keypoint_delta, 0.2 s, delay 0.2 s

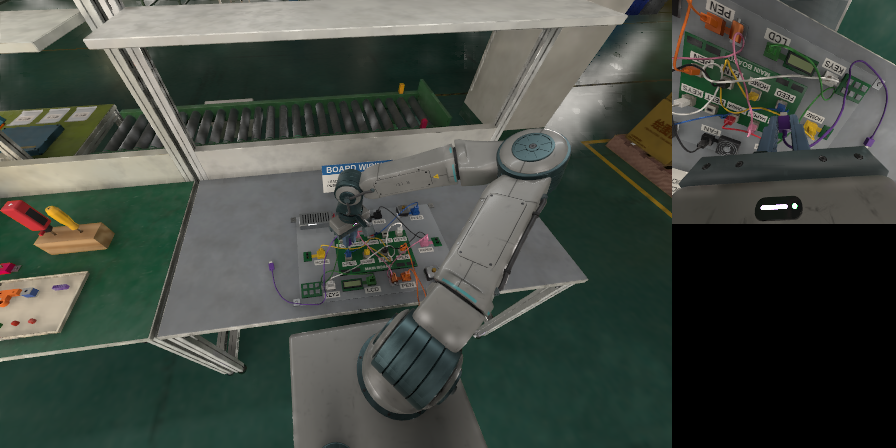R 42 665 446, 3 100 -3, -81 1 -59, 16. Base. Camera 802, 0 79 61, 100 0 0

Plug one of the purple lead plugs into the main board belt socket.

R583501528465496532488496555 B500500500
